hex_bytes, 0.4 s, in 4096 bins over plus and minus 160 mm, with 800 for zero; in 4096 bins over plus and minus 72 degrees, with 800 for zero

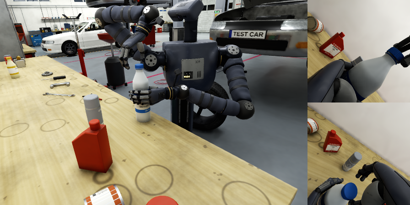R -93 179 786, 0 100 0, -86 0 -52, 54, tips 15 12 124, 24 81 125, 6 81 125, -10 40 66, -21 39 60. L -94 298 787, -94 -6 34, 34 5 94, 83, tips 15 2 124, 22 -97 126, 4 -95 126, -13 -93 122, -28 -95 107. Camera 456, -2 42 91, 100 5 0

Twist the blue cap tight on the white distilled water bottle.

8237F97FF8008008007307FC80D8018008008008008008008008008008008008008017F07E38017F07F61BD7FD7BB8127F281D7FF80080D8008008008007FA7EF7FC
